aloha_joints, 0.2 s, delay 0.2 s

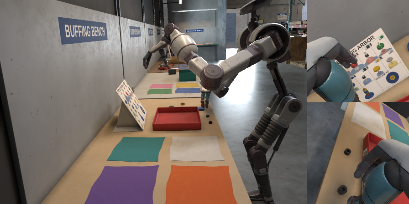R joints 49 19 -52 126 43 -87 -4, 444 133 89, 0 -1 -100, 24 97 -1, 42, tips 21 27 153, 30 89 155, 6 89 154. L joints 85 32 -39 106 41 -104 42, 776 151 375, 0 0 -100, -100 0 0, 119, tips 22 14 152, 30 -130 154, 6 -130 154. Torso joints 489. Base. Camera 614 2005 586, 10 -96 -24, -99 -9 -5
[1.476, 0.558, -0.674, 1.843, 0.724, -1.822, 0.736, 1.00, 0.022, 0.014, 0.152, 0.030, -0.130, 0.154, 0.006, -0.130, 0.154, 0.855, 0.326, -0.905, 2.208, 0.745, -1.517, -0.078, 0.35, 0.021, 0.027, 0.153, 0.030, 0.089, 0.155, 0.006, 0.089, 0.154, 0.489, 0.000, 0.000, 0.000]

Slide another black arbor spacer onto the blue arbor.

[1.475, 0.558, -0.673, 1.843, 0.725, -1.821, 0.736, 1.00, 0.022, 0.014, 0.152, 0.030, -0.130, 0.154, 0.006, -0.130, 0.154, 0.804, 0.323, -0.952, 2.161, 0.686, -1.436, -0.109, 0.35, 0.021, 0.027, 0.153, 0.030, 0.089, 0.155, 0.006, 0.089, 0.154, 0.489, 0.000, 0.000, 0.000]
